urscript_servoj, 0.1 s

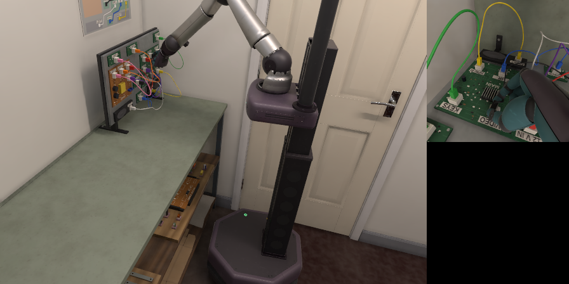R joints 28 50 9 85 74 -20 109, 682 -337 1135, 78 -63 -4, -7 -2 -100, 4, tips 18 34 124, 15 60 125, 7 45 63, -10 42 56, -21 41 51. Torso joints 865. Base. Camera 120 1258 1667, 11 -84 -53, -98 -17 7
servoj([0.4848, 0.8807, 0.1502, 1.4811, 1.2994, -0.3441, 1.9080])
rq_move(246)
set_thumb([0.018, 0.034, 0.124])
set_index([0.015, 0.060, 0.125])
set_middle([0.007, 0.045, 0.063])
set_ring([-0.010, 0.042, 0.056])
set_little([-0.021, 0.041, 0.051])
set_torso([0.865])
set_base([0.000, 0.000, 0.0000])

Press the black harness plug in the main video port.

servoj([0.4817, 0.8850, 0.1503, 1.4704, 1.3108, -0.3416, 1.8961])
rq_move(255)
set_thumb([0.018, 0.061, 0.113])
set_index([0.021, 0.034, 0.114])
set_ring([-0.010, 0.043, 0.056])
set_little([-0.021, 0.041, 0.052])
set_base([0.000, 0.000, 0.0005])
